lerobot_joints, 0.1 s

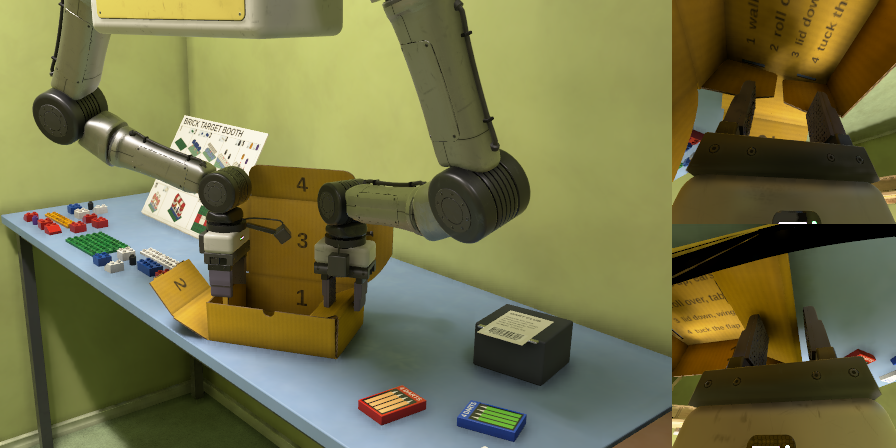R joints 11 20 -71 97 18 -81 51, 247 -45 76, 0 0 -100, 29 -96 0, 43. L joints 8 40 -77 110 17 -73 7, 180 162 81, 0 -1 -100, -92 -38 0, 60. Torso joints 721. Base. Camera -772 -730 556, 79 55 -27, 57 -82 1
{"right_j1.pos": 11.2, "right_j2.pos": 20.4, "right_j3.pos": -70.6, "right_j4.pos": 96.7, "right_j5.pos": 17.6, "right_j6.pos": -81.3, "right_j7.pos": 51.1, "right_grip.pos": 45, "left_j1.pos": 8.4, "left_j2.pos": 40.0, "left_j3.pos": -77.3, "left_j4.pos": 110.2, "left_j5.pos": 17.4, "left_j6.pos": -72.8, "left_j7.pos": 7.1, "left_grip.pos": 64, "t1.pos": 721.2, "forward.pos": 0.0, "left.pos": 0.0, "turn_left.pos": 0.0}

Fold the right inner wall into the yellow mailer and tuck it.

{"right_j1.pos": 10.9, "right_j2.pos": 19.7, "right_j3.pos": -70.7, "right_j4.pos": 93.5, "right_j5.pos": 17.1, "right_j6.pos": -78.7, "right_j7.pos": 50.5, "right_grip.pos": 37, "left_j1.pos": 8.3, "left_j2.pos": 39.9, "left_j3.pos": -77.3, "left_j4.pos": 109.2, "left_j5.pos": 17.7, "left_j6.pos": -72.0, "left_j7.pos": 6.8, "left_grip.pos": 65, "t1.pos": 720.5, "forward.pos": 0.0, "left.pos": -0.2, "turn_left.pos": 0.0}
